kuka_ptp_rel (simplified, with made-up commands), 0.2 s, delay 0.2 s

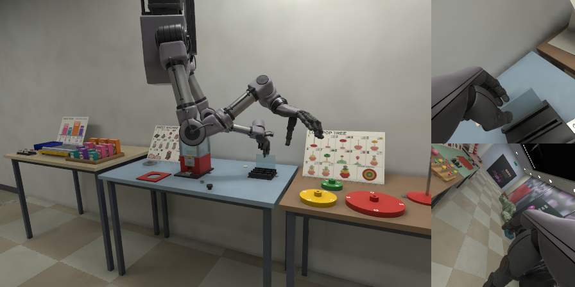R joints 5 12 122 146 92 -150, 480 -354 354, 5 -39 -92, 70 -64 31, 96, tips 15 -12 123, 26 105 124, 5 106 125, -16 106 122, -40 102 103. L joints 17 2 57 -32 -59 73, 526 374 118, -2 -3 -100, -50 -86 4, 18, tips 14 -30 124, 22 -63 126, 5 -63 125, -11 -40 66, -27 -37 59. Torso joints 694. Base. Camera 139 -1209 524, 4 98 -20, 100 -5 -4

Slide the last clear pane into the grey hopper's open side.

L: GRIP(17.7)
